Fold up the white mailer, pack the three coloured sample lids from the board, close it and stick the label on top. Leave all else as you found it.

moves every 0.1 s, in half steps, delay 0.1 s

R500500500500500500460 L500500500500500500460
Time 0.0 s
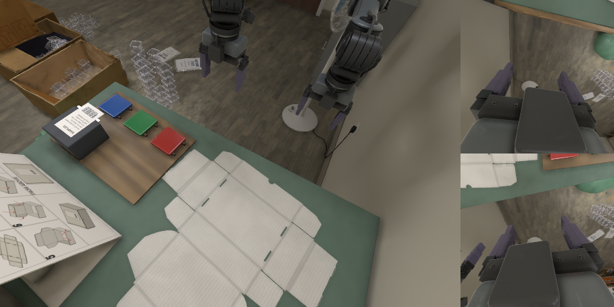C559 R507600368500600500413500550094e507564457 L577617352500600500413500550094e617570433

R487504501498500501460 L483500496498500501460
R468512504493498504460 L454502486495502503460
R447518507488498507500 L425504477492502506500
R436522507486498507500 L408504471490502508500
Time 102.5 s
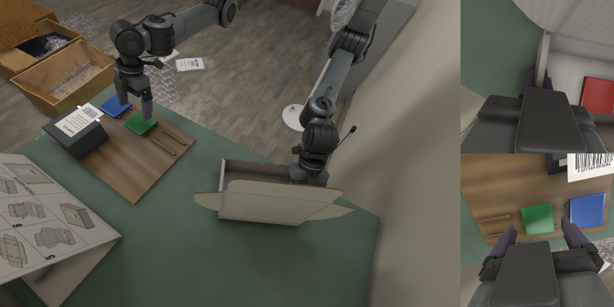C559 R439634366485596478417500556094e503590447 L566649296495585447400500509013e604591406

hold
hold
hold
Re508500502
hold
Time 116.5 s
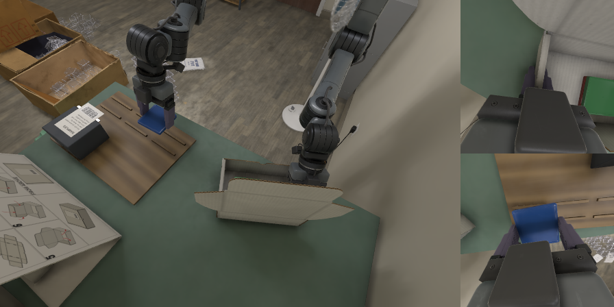C559 R464627349491598485412499548081e476591444 L566649296495585448400500509013e604591406

R588496440499486498500
R590496438499484498500
R590496438500484500500
R588496440500482500500
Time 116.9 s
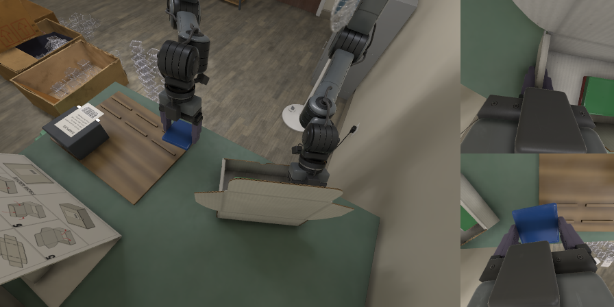C559 R484626336493598484407499538081e475591431 L566649296495585447400500509013e604591406

R587496442500482498500
R589496440499484498500
R588496440498484500500
R587496442500482500500
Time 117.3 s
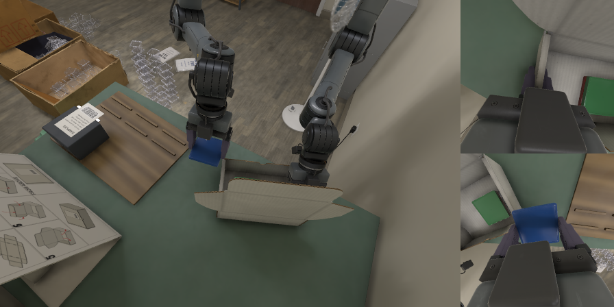C559 R504625323495598483403499525081e481590416 L566649296495585447400500509013e604591406

R587496442500482500500
R587502442500482498500
R584512445499482498500
R567542457498486500500
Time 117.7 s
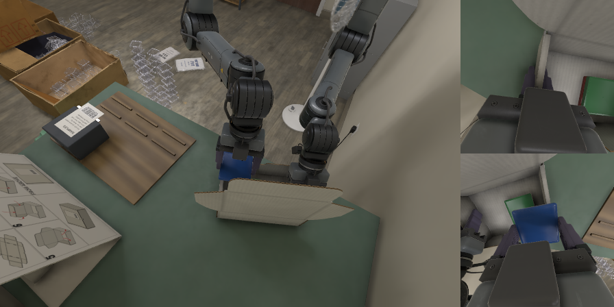C559 R523626310498599483401500512081e493587402 L566649296495585447400500509013e604591406

R544572472
R521582489500498500500
R506574500
R499560504
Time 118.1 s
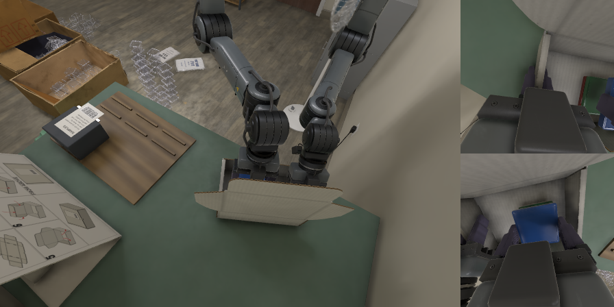C559 R529641306498599483400499509081e500585400 L566649296495585447400500509013e604591406

R499542504498500500513
R498522501
hold
hold
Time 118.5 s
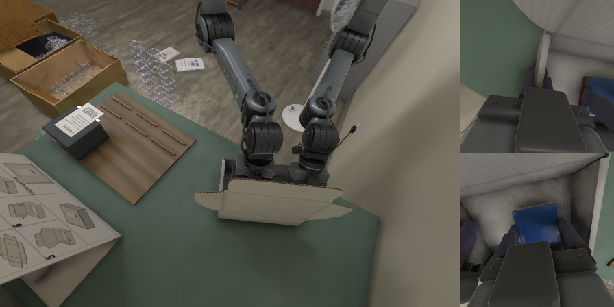C559 R529647306498598482400500508094e501585401 L566649296495585448400500509013e604591406

hold
hold
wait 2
R500470506492500500500
R500438508483500502500
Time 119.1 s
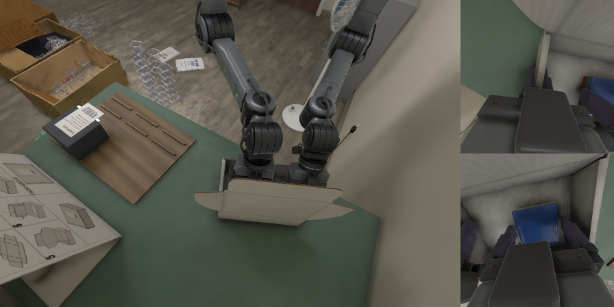C559 R529644306498598480400500509094e500586402 L566649296495585447400500509013e604591406

R499418512479498503500
R499410510476492506500
R499420510476476513500
R498434508481458518500
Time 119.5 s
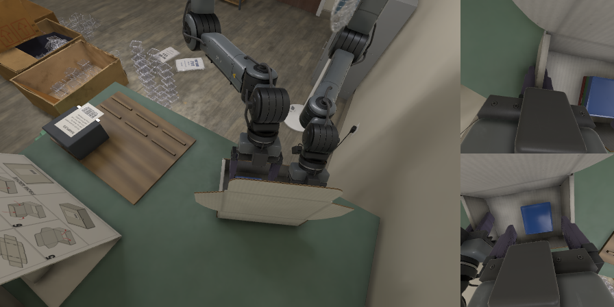C559 R529626308496593462400496500094e487588406 L566649296495585448400500509013e604591406

R497438505482450522500
R495438503482450522500
R495440503482450522500
R497440505482450522500
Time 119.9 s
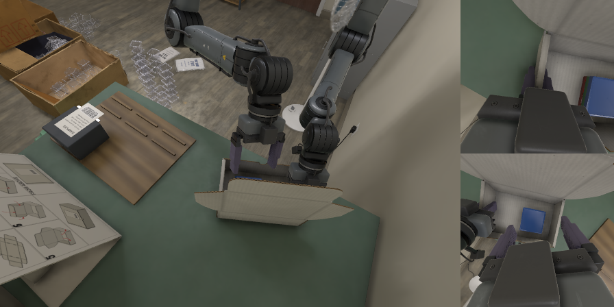C559 R528612309498586448409477465094e476587407 L566649296495585447400500509013e604591406

R497440505482450522500
R497440503482450522500
R499444498482450522500
R501446490482452522500
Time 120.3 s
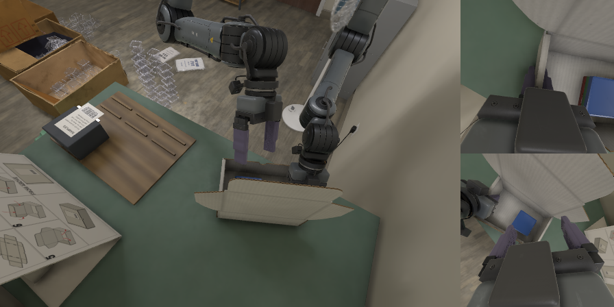C559 R527599309506578437434456439094e472588411 L566649296495585448400500509013e604591406

R503452478482452522500
R506456468482450522500
R508462461482450522500e589510506
R507470454482452520500e589502490
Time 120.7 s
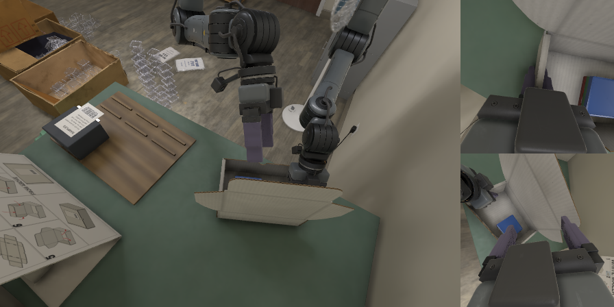C559 R528589302519570431469438428094e487590414 L566649296495585447400500509013e604591406

R505484450483458518500e567494474
R503500449486466515500
R501516455494482509500
R497524462
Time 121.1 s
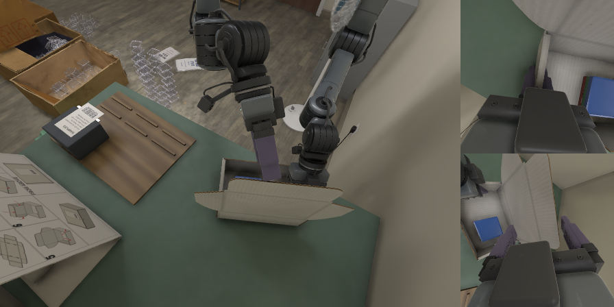C559 R529588291529566431494429430094e496588407 L566649296495585448400500509013e604591406

R497518481
hold
R500502502
R500502502500500500500
R500502502500500500460
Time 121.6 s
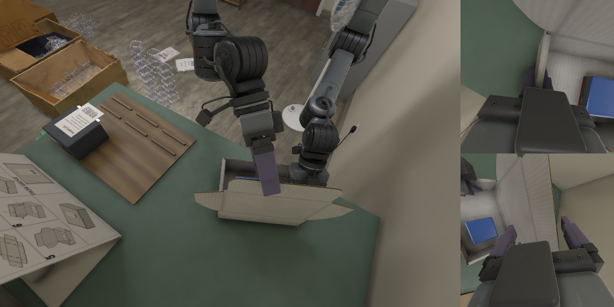C559 R529590288528566431494429430094e494588406 L566649296495585447400500509013e604591406

R500508502500500500460
R501514504500500500460
R502516509496500501500
R503514511494500500463
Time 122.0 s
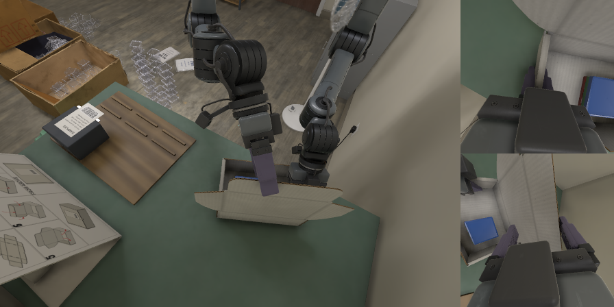C559 R529591288528565429494427431074e491588407 L566649296495585448400500509013e604591406

R501518511498500501460
R501526511504500501460
R502536509508500500463
hold
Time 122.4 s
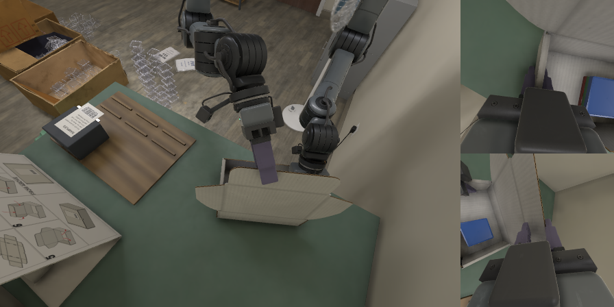C559 R529587289528561426494424436018e488589409 L566649296495585447400500509013e605591406

hold
hold
R502506499500500500500
R501506494485500500500
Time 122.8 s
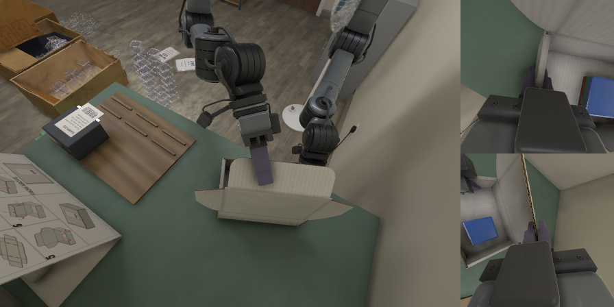C559 R529593289528563428494426433010e488589409 L566649296495585448400500509013e604591406

R502508486471498501500
R499512479466498504497
R497514472466500504508
R496516468466502504500
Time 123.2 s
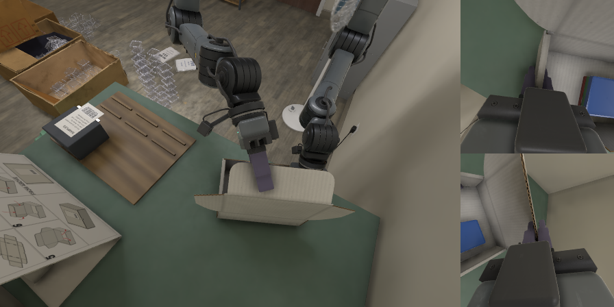C559 R529595285528546415496413451010e477589412 L566649296495585448400500508013e604591406

R496520466464502503500
R497522464464500503500e506502500
R495526464466500504500
R495528464466500504490
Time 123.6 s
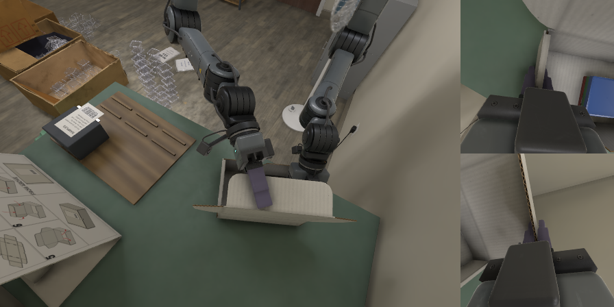C559 R528598276527523406498403476008e477589411 L566649296495585448400500508013e604591406

R496528476470500503508
R501510519483502502500
R504492565
R508488591502500500500
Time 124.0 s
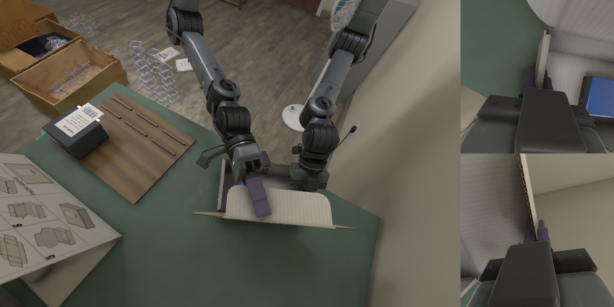C559 R528598279526509404499400491007e477589415 L566649296495585448400500508013e604591406

R508492591504500499500 L501510502
R507492578511500499500
R506496557521500497524
R503494519530500495500
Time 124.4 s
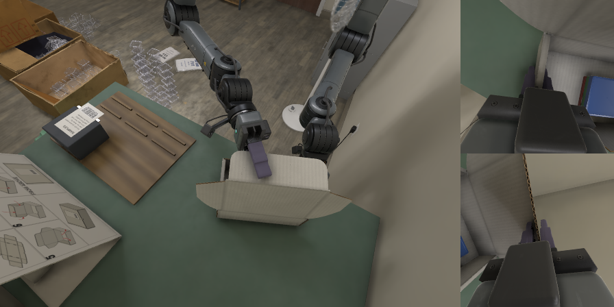C559 R529597296526518405498402481031e473591428 L566649296495585447400500509013e604591406

R500492492532500496500
R499494487521500499500
hold
hold
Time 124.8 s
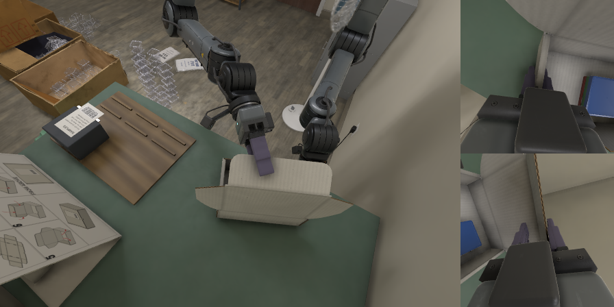C559 R529596294527532409497406466040e473590424 L566649296495585448400500509013e604591406

hold
R487490511505502495500
R470482521509504490500
R456478528512506485500e481496526
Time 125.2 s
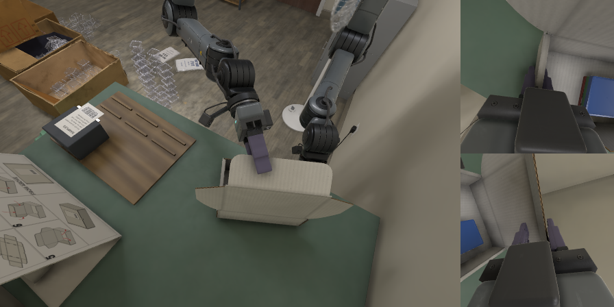C559 R526593296526534410493407463040e471590426 L566649296495585448400500509013e604591406

R449478530515506481500e479496528 L501510502494502500527
R442484525516510477500e479496526
R436496517515514475540e484496523 L503506505
R438510507512518470540e496498524 L503488513492500500500
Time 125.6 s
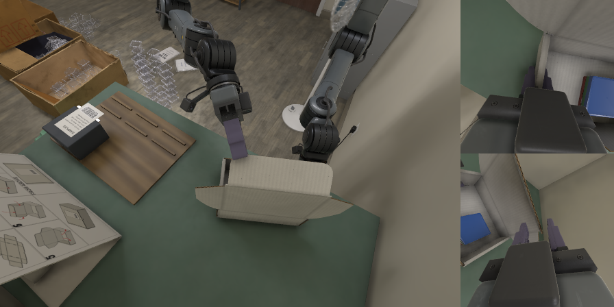C559 R513590301526540412475415454040e467589432 L566649296495585447400500509026e605591406

R442520500508522467540e509502521 L504466526487502501500
R444530492506524467540e518504517 L502444533483502502500
R444534486506524467540 L504430532483502502500
R440538483506526468528 L518422519481502503500
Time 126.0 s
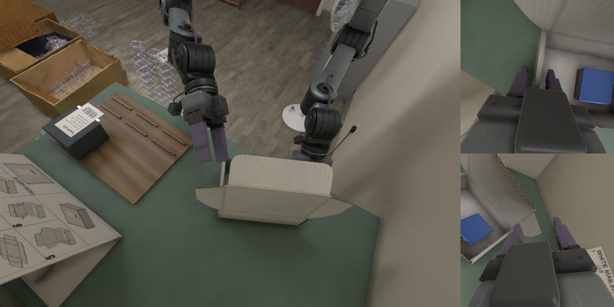C559 R501596299520539410447428456080e470590435 L567638303494579439401500510040e611592415

R440538483506526468500 L535424501479502503540
R444538484506524467500 L553440478481502501540
R442538483506524467500 L562454458483502502540
R443536481506526468500 L567462447483502504540
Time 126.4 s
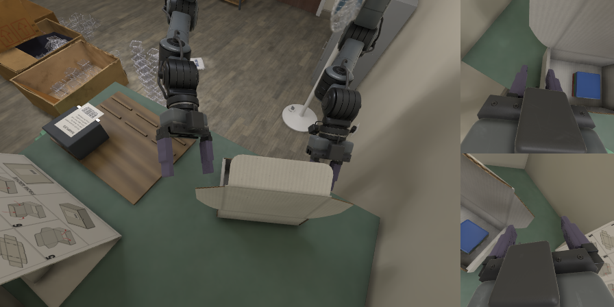C559 R488604296513540409423446465094e474591435 L577624299492570429401500512050e618592420

R447534480506526468500 L567468447483502504540
R453532474506526467500 L566472444483502502530
R459526467506524467500 L561472439483502502500
R470520457506524467500 L549472428483502502500
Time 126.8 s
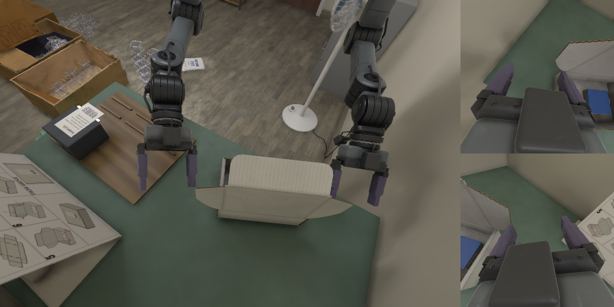C559 R477611290506542410407470479094e479591429 L592618287489560420401500513094e622592417

R479514451506524468500 L534478422483502504500
R488508450505524470500 L515486425485502502500
R492504450504522474500 L501492432487500501500
R498502458505516481500 L491496444489500501500
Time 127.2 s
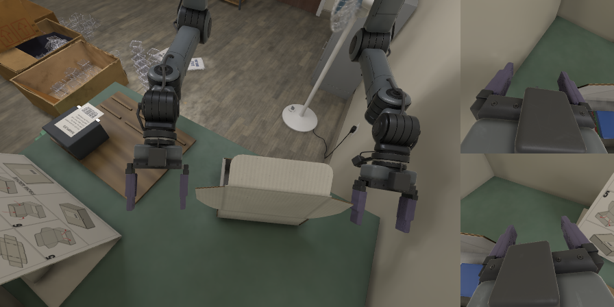C559 R474613279500545411400492496094e486591417 L596614271488550414401500514094e622591406

R500502467504512484500 L491498461493500502500
R500502484 L495500480496500501500
R499500496500502498500
hold
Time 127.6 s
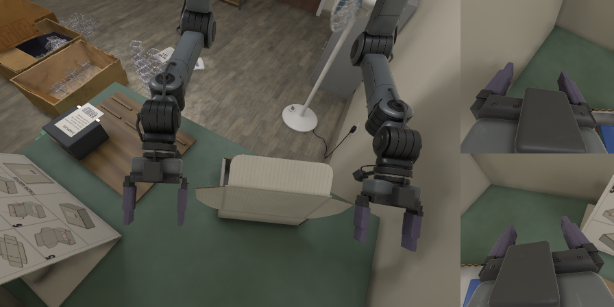C559 R474614274499547412400500501094e488590412 L595614265487547412401500514094e621590402

hold
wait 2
L500498500
L500498498
R498500500
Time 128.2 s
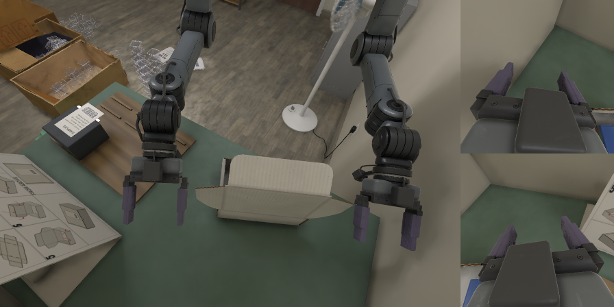C559 R474614274499547412400499501094e488590412 L595614265487547413401500514094e621590402

hold
hold
hold
R509498504 L494498507
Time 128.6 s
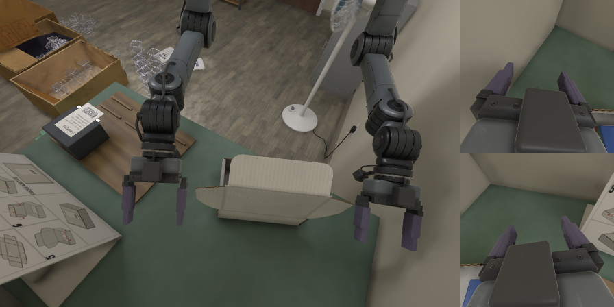C559 R474614274499547412400499501094e488590412 L595614265487547412401500514094e621590401

R516494508 L487494511
R519496507 L482496512
R517498504 L483498508
R514500512 L488500514
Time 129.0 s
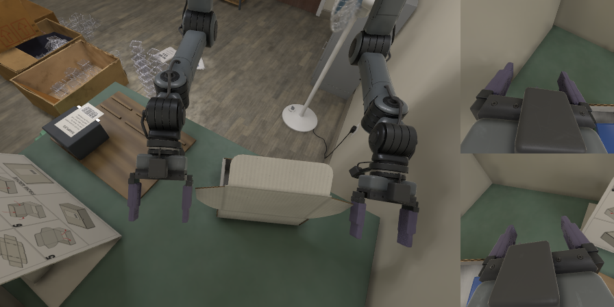C559 R478613276499547412400499501094e490590414 L592613267487547412401500514094e620590403

R511502523 L494500523
R513504532 L494504533
R520504534 L488504538
R527504532e523506533 L480504538
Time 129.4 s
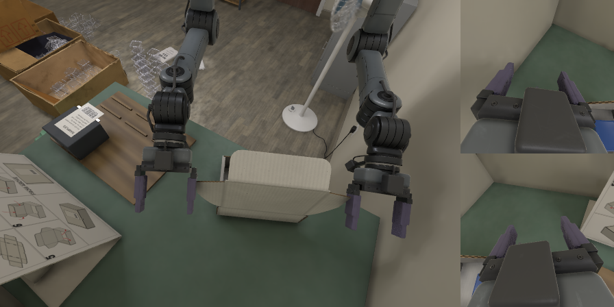C559 R479613282499547412400500501093e491591420 L591613273487547412401500514093e620591409

R535504532 L474504539
R541502525 L466504535
R538504522 L464504528
R541502517 L459502523
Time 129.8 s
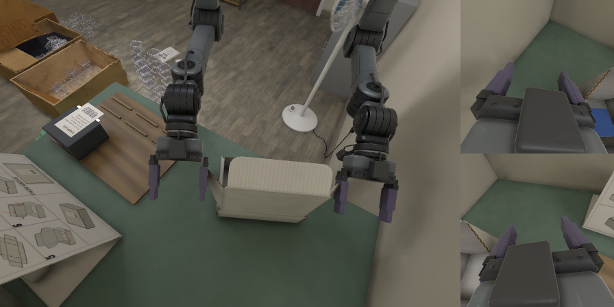C559 R487613288499547412400500501094e496592426 L585614280487547413401500515094e619592415

R545500511 L458502518
R545500503 L460500512
R537500499 L463500507
R523500500 L477500502
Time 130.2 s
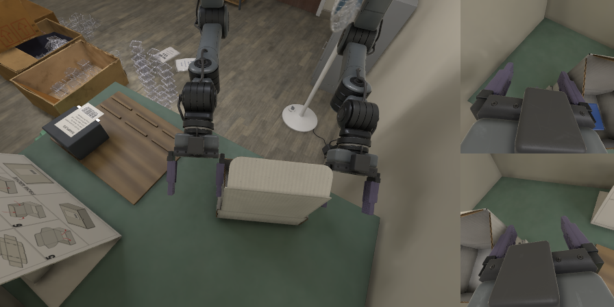C559 R495613289499547412400499501093e500592428 L577614283487547413401500514093e614592416

R512500501498500500500 L489500503
R512502511492498500500 L492502515493502502500
R513504524485498500500 L493504527485504502500
R513508536484498500500 L492508539483504502500
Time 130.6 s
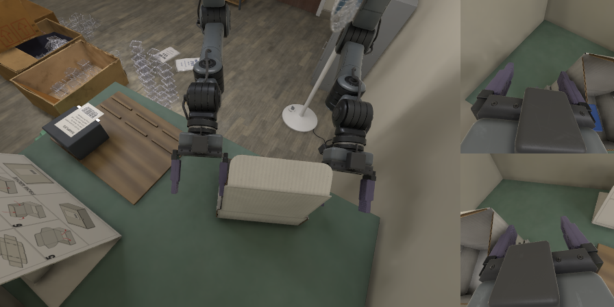C559 R495614292497542409400500503093e500592433 L577614286488542410401500513093e615592420

R514512543482496499500 L493512546483502502500
R515520545485496500500 L494520550485502502500
R516526550491496502500 L493528552491504502500
R517534548 L495534550
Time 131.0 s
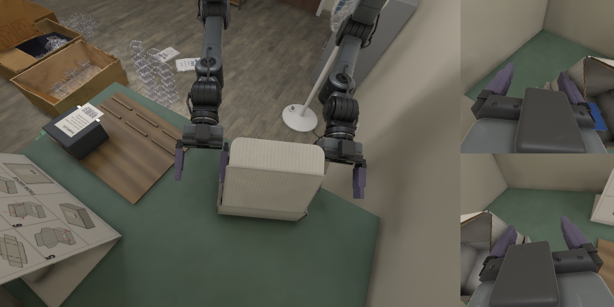C559 R496616301498531405400500503093e500591444 L578617295488530406401499513093e618592430

R516538543 L494538548500504498500
R515540537 L492540539
R513538530 L494538532
R504522516 L500522516
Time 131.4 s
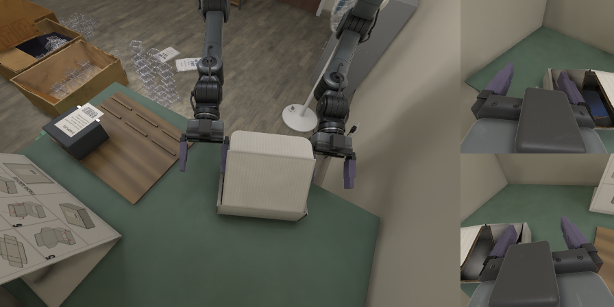C559 R497623309498530405400500502093e500590451 L578624303487530405401499513093e619591437

R493506502 L508504502
R481492493 L519490490
R475488492 L524486487500502498500
R481490493500500500500 L517490490
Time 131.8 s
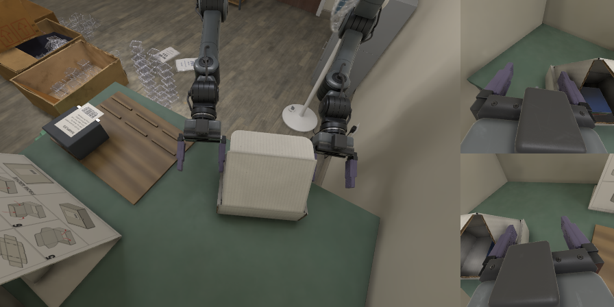C559 R493623309499531405400500501094e497590450 L582623302486531406401499514094e622590436

hold
L502500500
hold
hold
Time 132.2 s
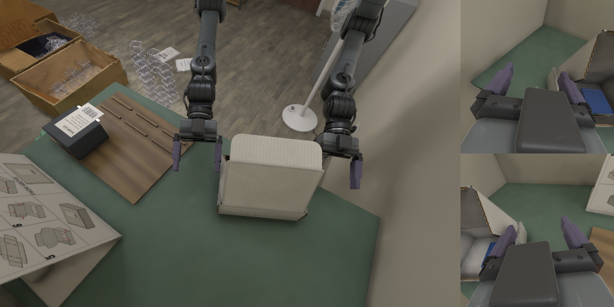C559 R492622308499531405400500501094e496591450 L583623302486531406401500515094e623590436

hold
Re487500501
Re452502500
Re424500499
Re417498493
